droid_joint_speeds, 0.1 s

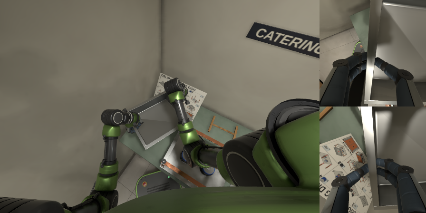R joints -4 9 107 -39 -102 -118, 524 -258 306, 0 1 -100, -32 95 1, 9, tips 0 -13 144, 12 13 145, -12 13 145. L joints -18 -4 122 32 -91 135, 422 49 308, 0 -1 -100, 31 -95 1, 5, tips 0 10 143, 12 -12 146, -12 -12 146. Torso joints 835. Base. Camera 101 -18 1026, 51 -13 -85, -25 -97 0

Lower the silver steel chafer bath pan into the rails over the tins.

[0.14, -0.24, 0.39, -0.09, -0.27, 0.10, 1.00, 0.000, 0.000, 0.000, 0.000, 0.000, 0.000, 0.000, 0.000, 0.000, -0.05, 0.14, -0.08, 0.16, -0.25, -0.22, 1.00, 0.000, 0.000, 0.000, 0.000, 0.000, 0.000, 0.000, 0.000, 0.000, 0.000, 0.000, 0.000, 0.00]
